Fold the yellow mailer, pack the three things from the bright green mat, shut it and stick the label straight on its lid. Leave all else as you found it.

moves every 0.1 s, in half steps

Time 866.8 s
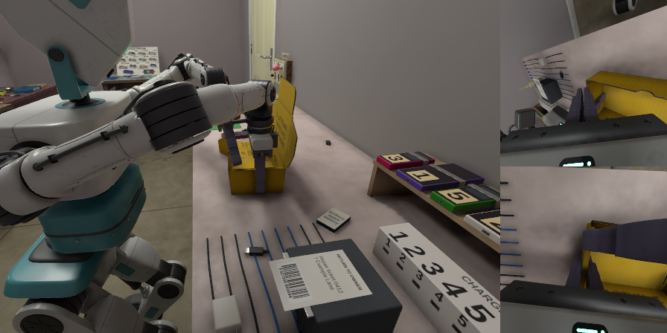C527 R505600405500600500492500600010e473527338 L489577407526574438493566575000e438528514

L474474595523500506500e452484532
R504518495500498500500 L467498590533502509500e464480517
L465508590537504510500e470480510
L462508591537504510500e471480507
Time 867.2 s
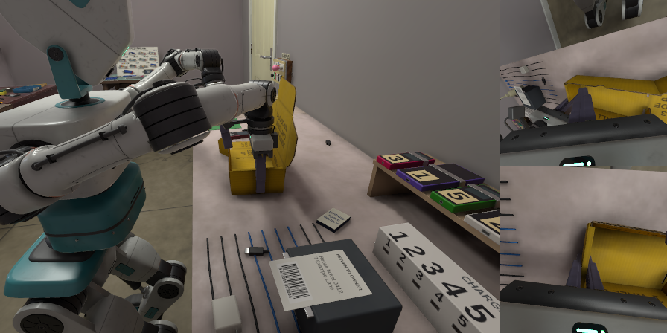C527 R505600405500600501492499600010e473527337 L482576427521587456491547588000e428525519

L462508591538502513500
L462508591538502513500
L462508591539502511500
L463510591539502511500
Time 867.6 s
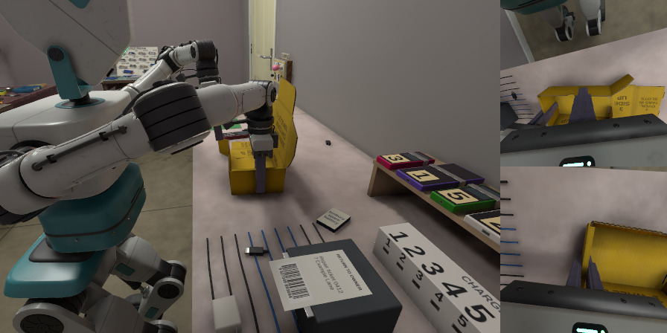C527 R505600405500600500491500600010e473527337 L473577447513597481490520597000e423522521

L464514587536504512500e482488503
L468520580532504511500
L480536550521502506500
L495554519510500503500
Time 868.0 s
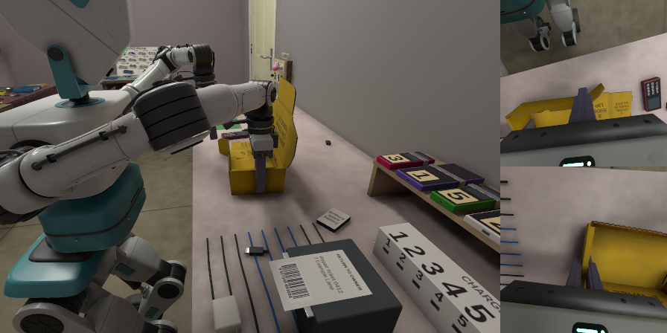C527 R505600405500600500491500600010e473527337 L467583461507600500491501600000e420522523

L501562504
L502556501
L502534501
hold
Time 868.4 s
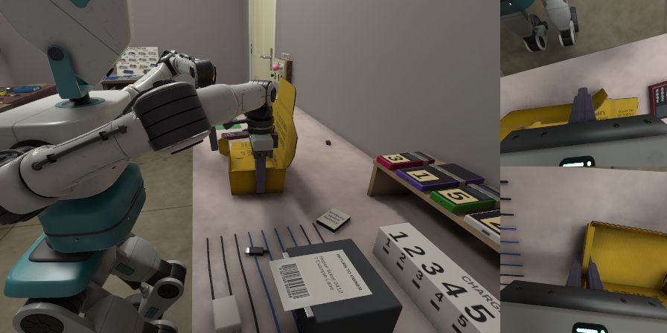C527 R505600405500600500491500600010e473527337 L467593461507600501491500600000e422526524

hold
hold
L508518517501500496500
L513534537501502490500e471524523
L520532547499502487500
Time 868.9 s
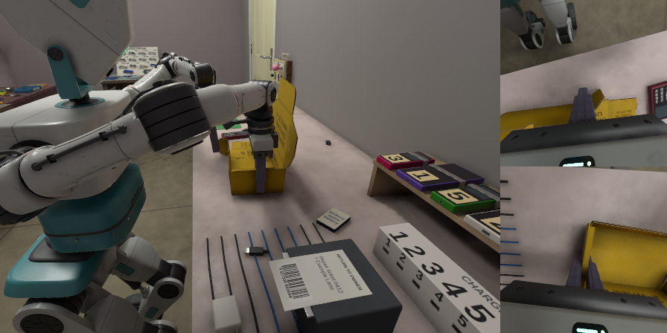C527 R505600405500600501491499600010e473527337 L468596465511599501492500600000e419529526

L530520548499500489500
L545512539493500494500
L556504530488500497500
L561496513487500501500
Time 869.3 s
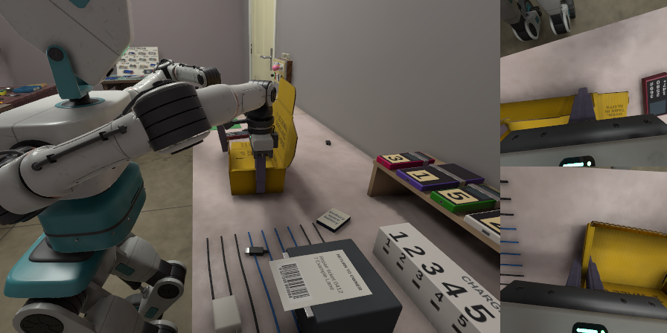C527 R505600405500600500491500600010e473527337 L477599474516599496492506600000e414535530

L562490494489500501500
L556490476492500506500
L548492461495500511500e561470461
L537494448500502515500
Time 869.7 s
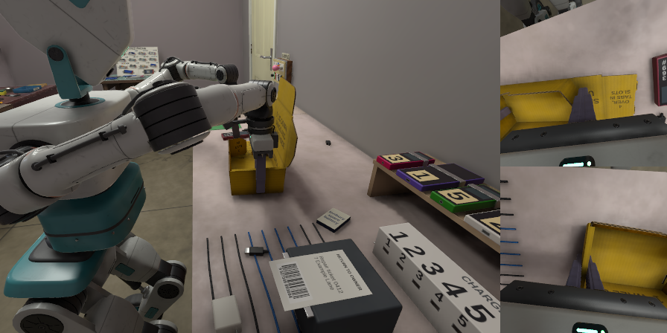C527 R505600405500600501491499600010e473527337 L489597470510599489492512599000e424531525

L525496440506502516500
L506502439511500513500
L489508441514500508500
L474508449512500503500
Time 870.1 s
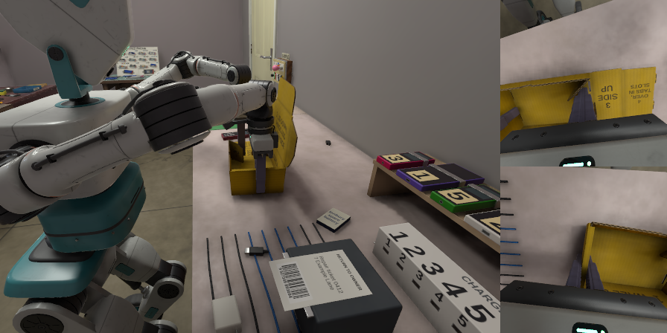C527 R505600405500600501491500600010e473527337 L490597457500600497492503600000e438526512

L469504460508500500500e508480477
L485474486e495476488
L506442508e488478497
R503518497 L517422521e486478498
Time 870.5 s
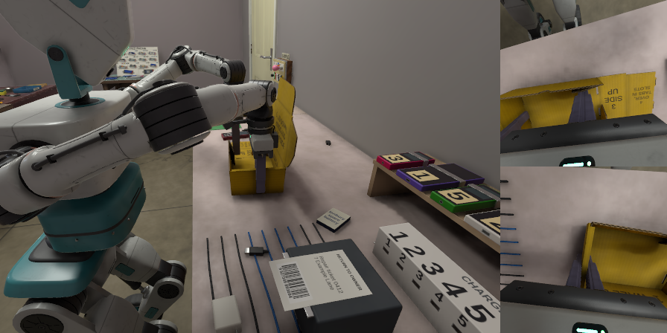C527 R505600405500600501491499600010e473527337 L487591453501600500492500600000e438521509

L522420533
L528446557
L531480583
L529504597
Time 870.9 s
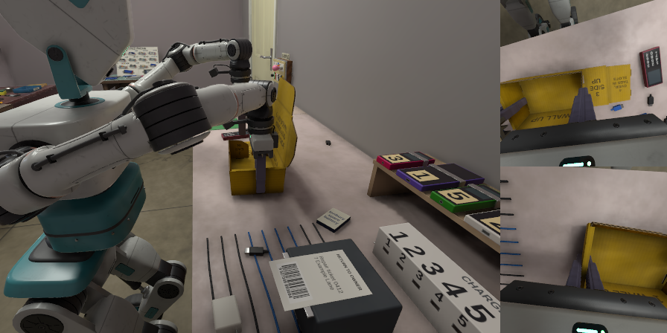C527 R505600405500600500491500600010e473527337 L492578465500600500492500600000e434520512

L521516597e477520531
L513526595e473520532
L509530596e472526534
L505536595e475528532
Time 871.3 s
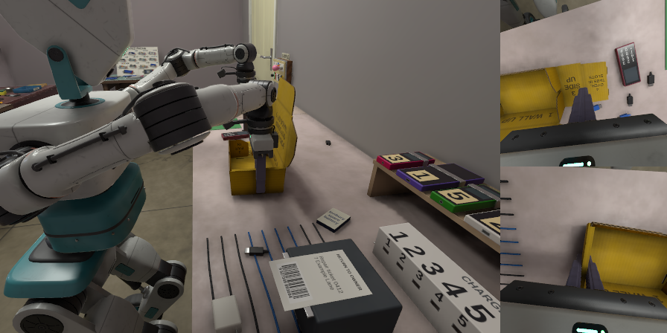C527 R505600405500600500491500600010e473527337 L495583487500600500492500600000e429526519

L506536593
L505538588
L505544580
L505550551
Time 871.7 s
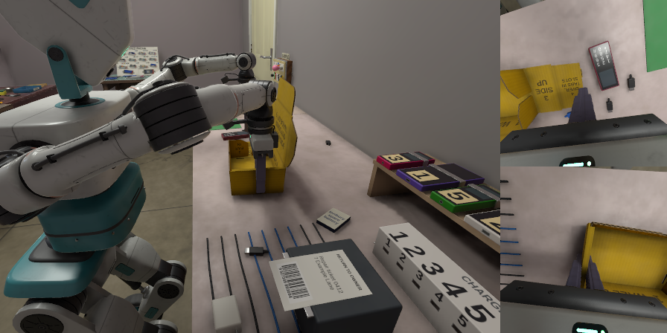C527 R505600405500600500491500600010e473527337 L496592506500600500492500600000e424533525

L502552521
L501534504
hold
hold
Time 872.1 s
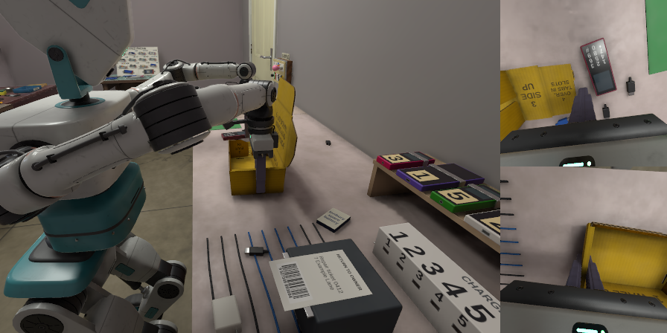C527 R505600405500600500491500600010e473527337 L496599509500600500492500600000e423536527

hold
hold
hold
L503516497e501496498
L502528494
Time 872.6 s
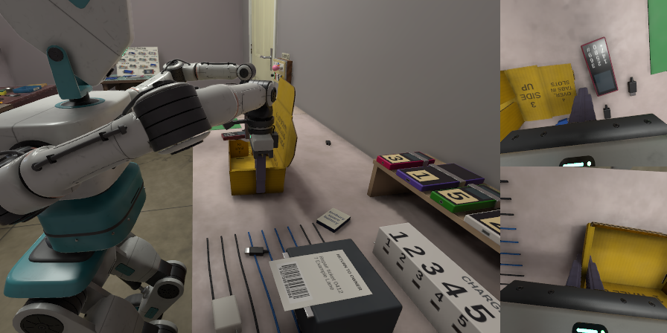C527 R505600405500600500491500600010e473527337 L496601508500600500492500600000e423535527

L501524490
L502516486
L503508480
L503508474
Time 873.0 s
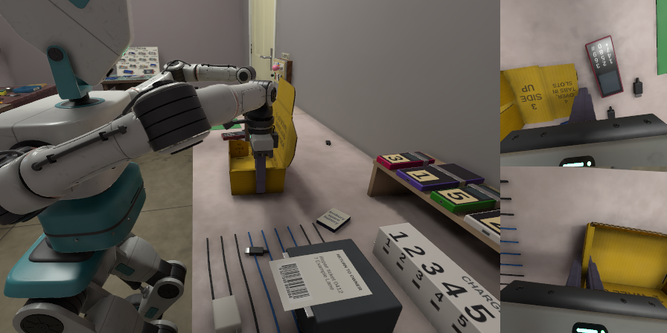C527 R505600405500600500491500600010e473527337 L496603506500600501492499600000e424536526

L503508480
L502506484
L503490482
L503470480
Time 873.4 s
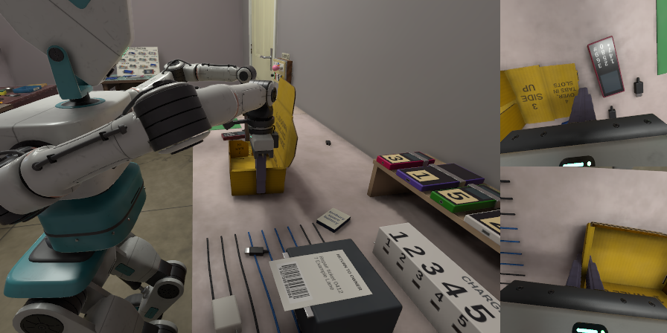C527 R505600404500600499491501600010e473527337 L496601505500600502491498600000e425535526

L504456478
L505456472
L506462464
L506468456
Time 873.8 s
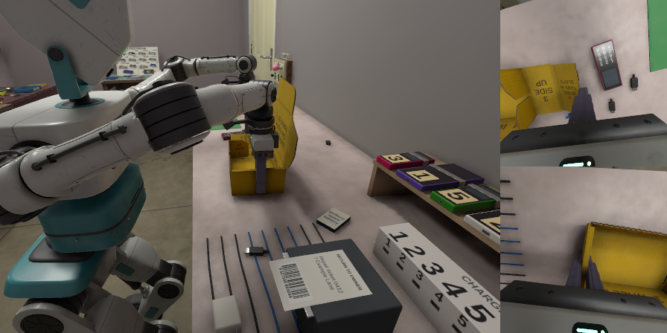C527 R505600404500600499491501600010e473527337 L496591502500600502491498600000e426532524

L507474450
L507484450e510482486
L505498466
L503504488
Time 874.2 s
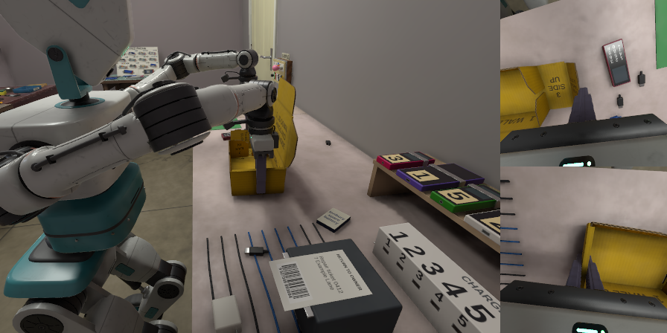C527 R505600404500600500491500600010e473527337 L497587494500600501492499600000e428528521

hold
hold
L502502499500500500540
L502502499500500500540
L502502501499500502540
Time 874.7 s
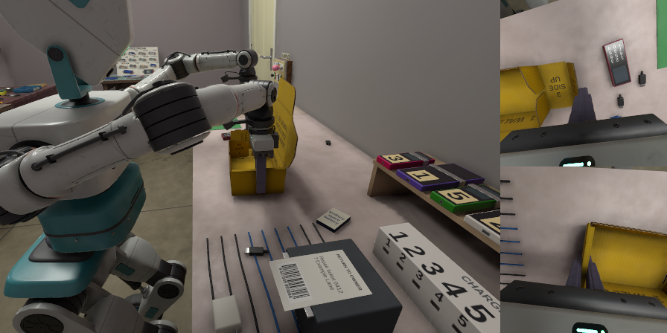C527 R505600404500600500491500600010e473527337 L497587494500600501492499600000e428528521

L502502501499500502540
L502502499500500500540
L502502499500500500540
L502502501500500500522
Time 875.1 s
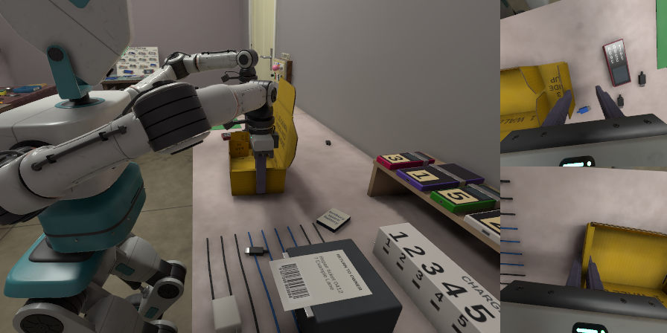C527 R505600404500600500491500600010e473527337 L497587494500600500491500600062e428528521

hold
L502500499
L502490484
L504478470
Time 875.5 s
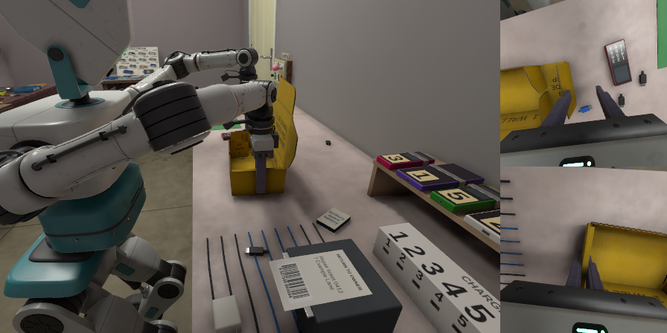C527 R505600404500600500491500600010e473527337 L497586492500600501491499600062e428528521

L504474464
L504476462
L505480460
L505484458
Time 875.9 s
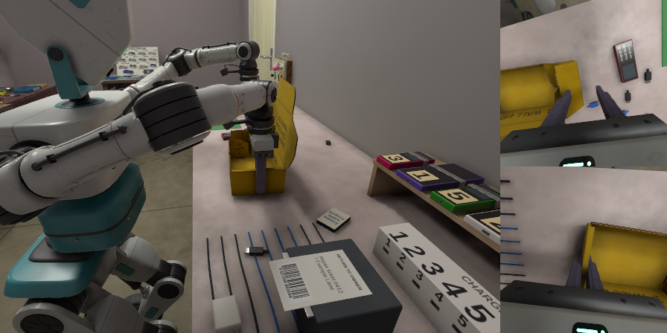C527 R505600404500600500491500600010e473527337 L498580483500600501491499600062e432525517

L506488456
L506494454e514484479
L506500454
L506502454
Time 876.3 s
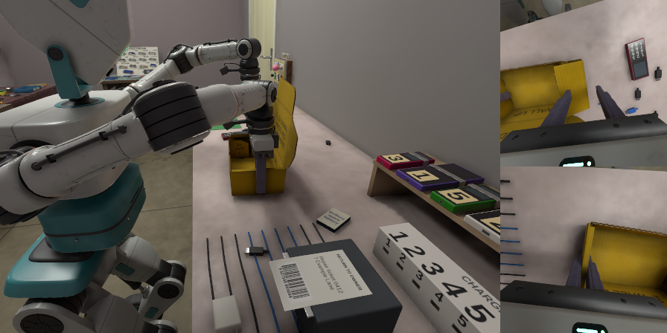C527 R505600404500600500491500600010e473527337 L499579473500600501491499600062e435521512

L506508456
L506514456
L508518457
L507520460
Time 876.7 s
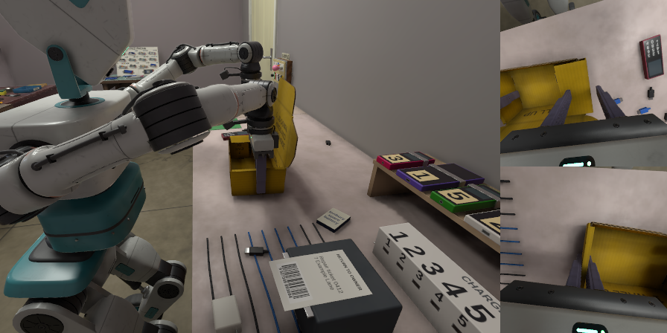C527 R505600404500600500491500600010e473527337 L500581463500600501492499600062e440521508

L504528476
L502538492e504508501
L501540513e495510511
L500536521e493514517
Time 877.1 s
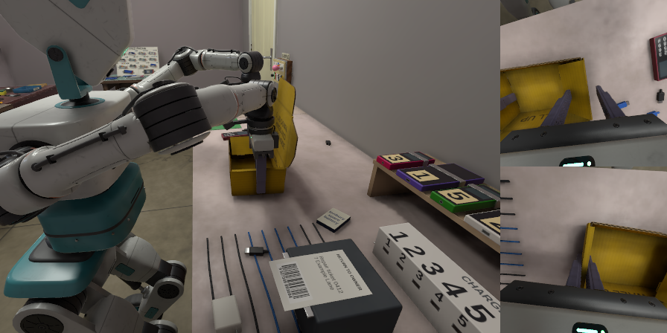C527 R505600404500600500491500600010e473527337 L500588463500600501491499600062e441523507

L500524516e497510512
hold
hold
L501506502499500502460
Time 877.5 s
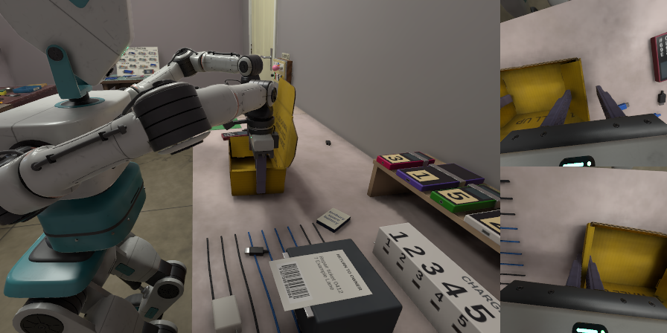C527 R505600404500600500491500600010e473527337 L500590463500600500491500600062e440524509

L501506502499500502460
L501504502502500501460
hold
L501502504502500501460
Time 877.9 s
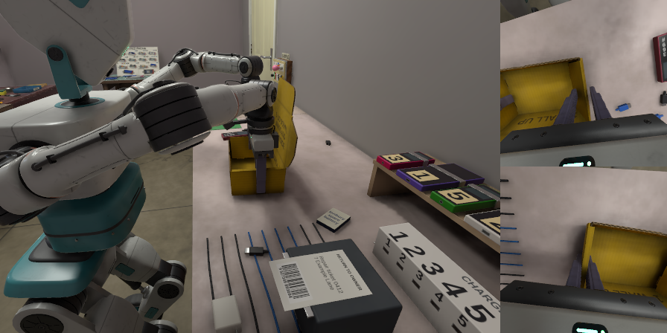C527 R505600405500600501491499600010e473527337 L500591462500600499492501600024e440524509

L502504509502500501468
L501508511
L501516511
L501522511
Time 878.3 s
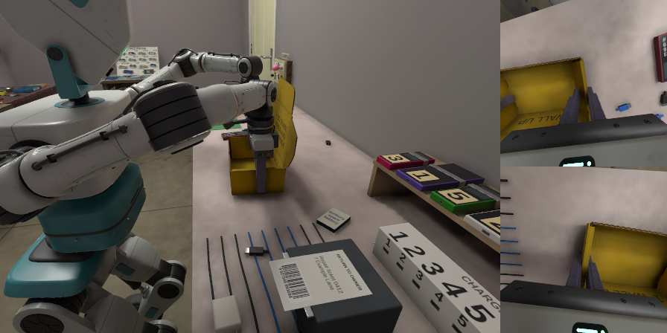C527 R505600405500600500491500600010e473527338 L500591463501600499491501600019e440524509

L502528509
L502530509
hold
hold
